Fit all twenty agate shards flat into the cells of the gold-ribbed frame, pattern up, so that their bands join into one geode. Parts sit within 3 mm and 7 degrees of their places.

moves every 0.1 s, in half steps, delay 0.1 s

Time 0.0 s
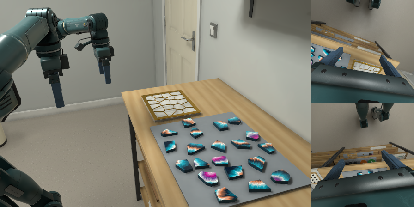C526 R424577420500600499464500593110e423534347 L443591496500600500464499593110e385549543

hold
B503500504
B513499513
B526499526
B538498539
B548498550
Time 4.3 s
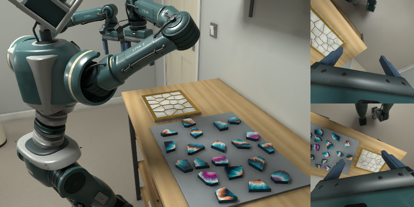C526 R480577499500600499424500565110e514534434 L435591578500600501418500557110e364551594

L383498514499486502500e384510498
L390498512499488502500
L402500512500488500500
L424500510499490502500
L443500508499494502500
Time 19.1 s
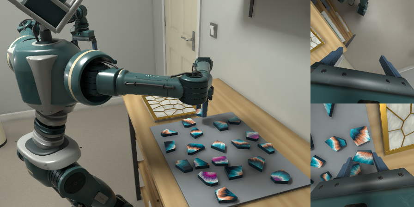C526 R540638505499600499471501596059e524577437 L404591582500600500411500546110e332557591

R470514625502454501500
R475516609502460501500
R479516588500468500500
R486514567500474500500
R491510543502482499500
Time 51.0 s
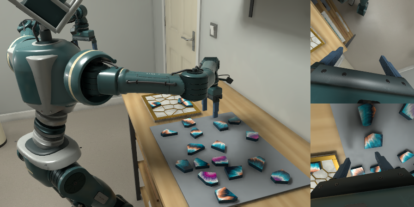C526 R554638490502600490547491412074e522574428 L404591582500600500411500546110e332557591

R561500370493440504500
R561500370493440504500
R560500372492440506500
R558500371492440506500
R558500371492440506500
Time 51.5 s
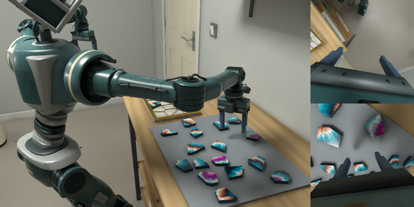C526 R569638456503599486586491450074e516574411 L404591582500600500411500546110e332557591

R561500370492440506500
R561506370491438508500
R558510371491440508500
R553516382491444508500
R549518396491450508500
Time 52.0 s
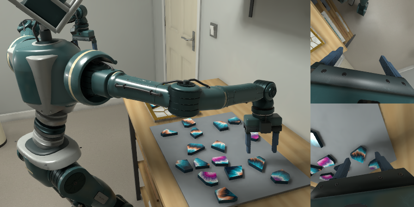C526 R583640425504598482600496496074e513574406 L404591582500600500411500546110e332557591

R540516418494460506500
R529514440496470505500
R517510463498480501500
R510506480498490501500
R504502493
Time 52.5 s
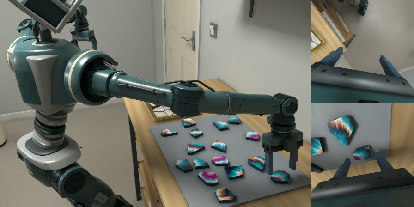C526 R591643408504598479597501524074e515576410 L404591582500600500411500546110e332557591

R502500499500498500500
hold
R500500500
hold
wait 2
R500510500
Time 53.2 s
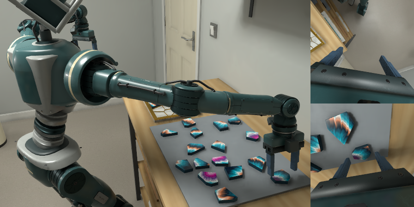C526 R591643407504598479597501525074e516576410 L404591582500600500411500546110e332557591

R500518500
R500522500
R500522500
R499516502
R499508502
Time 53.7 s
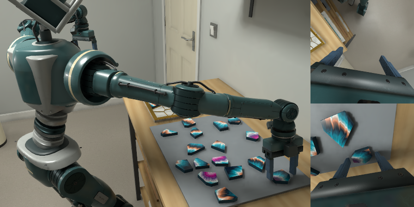C526 R591648407504598479597501525074e516577411 L404591582500600500411500546110e332557591

R500502500
hold
R500500500500500500483
hold
hold
hold
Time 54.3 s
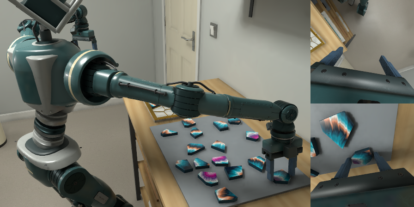C526 R591648407504598479597501525060e516577411 L404591582500600500411500546110e332557591

hold
hold
R500488500
R499474502
R491468516500506500500
R478468537500512500500
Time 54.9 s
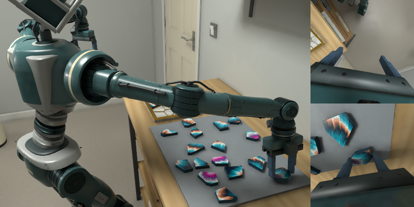C526 R591645408504598479597501525060e516577410 L404591582500600500411500546110e332557591

R464470562500520500500
R453474584500528500500
R444480602499532502500
R437486610499536502500e504492507 Le500502500
R436490614500538500500e509494517
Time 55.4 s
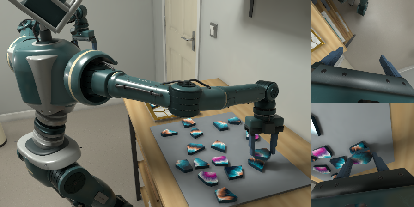C526 R580638428500598478600501503060e514574406 L404591582500600500411500546110e332557591

R435494616502538501500e516496524
R435500618501536502500
R436500614499536502500
R435500616500538500500
R435500616502538501500
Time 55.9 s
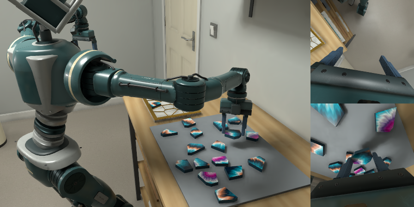C526 R561637462493597479594500467060e518574416 L404591582500600500411500546110e332557591

R435500616502538501500
R436500614499538502500
R436500614500536500500e518500570
R435500616500536500500e515500576
R435498616502538501500e511502579
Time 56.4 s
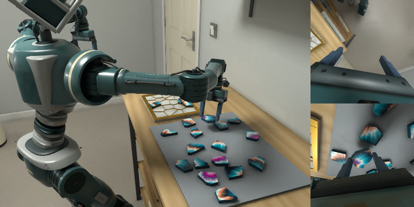C526 R546638489487598482580500441060e523575429 L404591582500600500411500546110e332557591

R436502614500538500500e506506581
R435506616500538500500e502506589
R437510617500536500500
R442512608502534501500
R448516595502530501500
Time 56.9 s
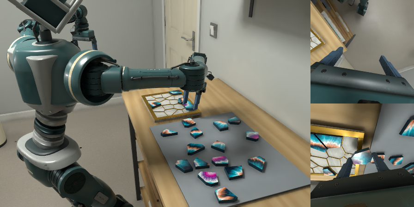C526 R530639519482598487557499418060e524576452 L404591582500600500411500546110e332557591

R458516575500526500500
R468514557500520500500
R480508538500512500500
R489504522501506498500
R495502511
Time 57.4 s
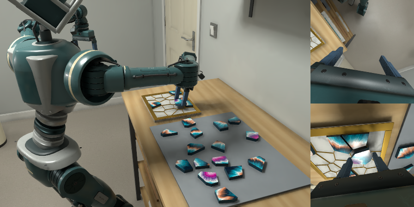C526 R521642536481598490540499409060e521579468 L404591582500600500411500546110e332557591

R497502503500502500500
R499500502
hold
hold
hold
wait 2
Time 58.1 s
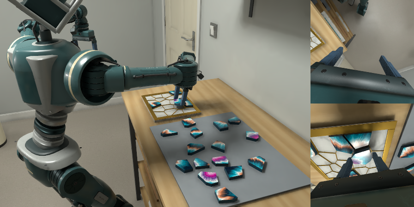C526 R521643537481598490540499408060e520579469 L404591582500600500411500546110e332557591

hold
R500508500
R498516499
R498520499
R500516500
R500512500
R500508500
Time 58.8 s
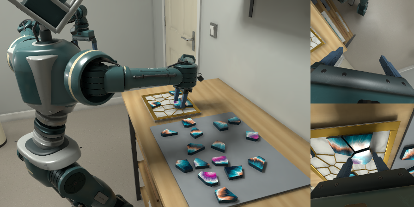C526 R521646536481598490540499408060e520581469 L404591582500600500411500546110e332557591

hold
R500502500502500501510
R500500500502500501507
R500500500500500500500
hold
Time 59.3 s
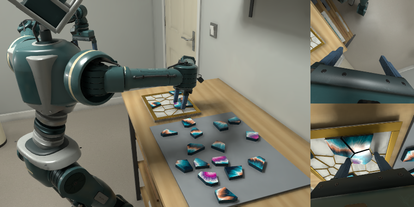C526 R521647536480598491540500408067e520581469 L404591582500600500411500546110e332557591

hold
hold
R500488500
R501478496
R513476483501502498500
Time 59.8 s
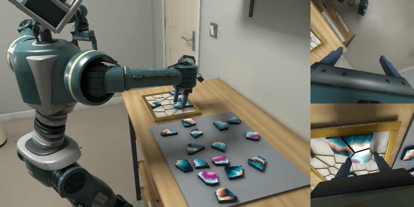C526 R521646537481598491540499408067e520581469 L404591582500600500411500546110e332557591

R529480467501504496508
R550480444502508494500
R566480426503510490500
R580484409502512488500
R584490402502512488500
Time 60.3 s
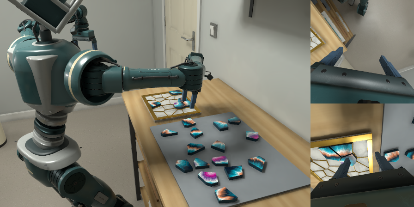C526 R532640523486599494534499406075e523578457 L404591582500600500411500546110e332557591

R587500399504512489500
R587508401504512489500
R582516408504512489500e495494434
R573518418503512490500
R558516434502508492500
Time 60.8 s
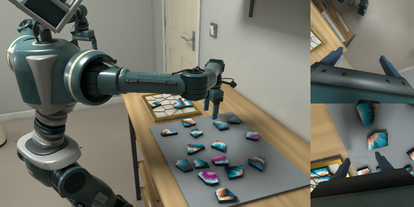C526 R554641498495600498523499403075e523576435 L404591582500600500411500546110e332557591

R542514452502506494500
R528508471501504496500
R515504484501502496500
hold
R501500498
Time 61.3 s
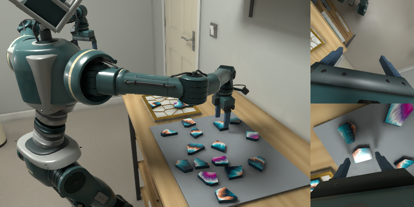C526 R562644488500600499519499402075e522576427 L404591582500600500411500546110e332557591

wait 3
R500508500
R500518500
R500524500
R499520502
R500514500
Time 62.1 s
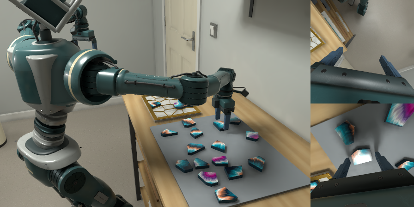C526 R562647488500600499519499402075e522577428 L404591582500600500411500546110e332557591

R500508500
hold
hold
R500500500500500500483
hold
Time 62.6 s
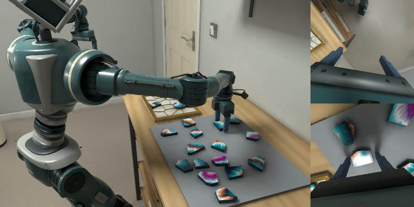C526 R562649488500600499519499402075e522578428 L404591582500600500411500546110e332557591

hold
hold
hold
hold
R500488500500500500497
R498474501500498500500
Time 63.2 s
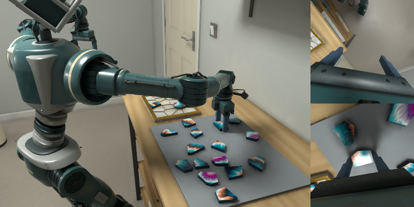C526 R562648488499600499519499402060e522577428 L404591582500600500411500546110e332557591

R490468512500486500500
R480472525500470500500
R465476546500450500500
R453478559498432499500
R443480570498418499500
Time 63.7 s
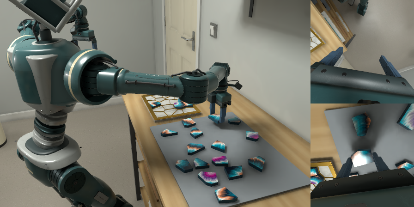C526 R556641497500600499551499414060e523576431 L404591582500600500411500546110e332557591

R439486577499412502500e508494550
R438496581499408502500e506496556
R439504577500408500500e505500560
R440510572502414501500
R447512565502424501500
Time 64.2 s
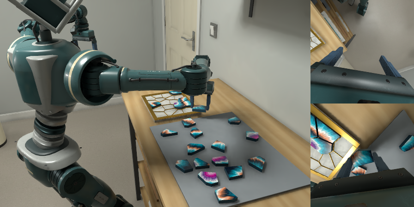C526 R540640517500600498597500478060e524576445 L403591582500600500411500546110e332557591

R457512552502440501500
R469510541500454500500
R480508525500470500500
R487504515500482500500
R494502506
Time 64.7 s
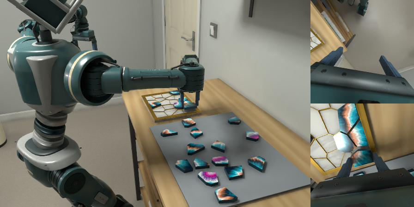C526 R532643526500600499599500516060e524577454 L404591582500600500411500546110e332557591

R499500504500496500500
hold
R500500500
hold
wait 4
R500508500
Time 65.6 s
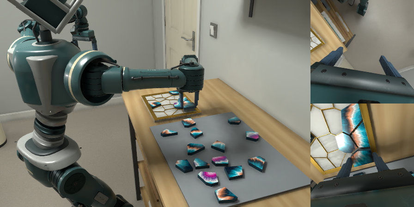C526 R532643527500600499598500518060e524577454 L404591582500600500411500546110e332557591

R500514500
R500518500
R500518500
R500514500
hold
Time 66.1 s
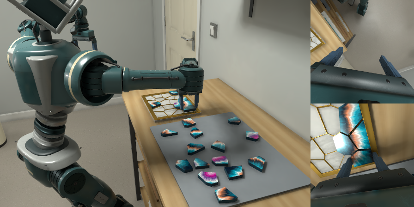C526 R532647527500600498598500518060e523579454 L404591582500600500411500546110e332557591

R500502500
R500502500500500500507
hold
hold
hold
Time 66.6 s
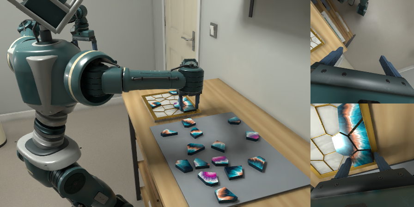C526 R532647527500600498598500518067e523579455 L404591582500600500411500546110e332557591

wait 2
R500488500
R501478496
R505474478500502500500
R510476455500504500503
R518478422500508500500
R525480397500512500500
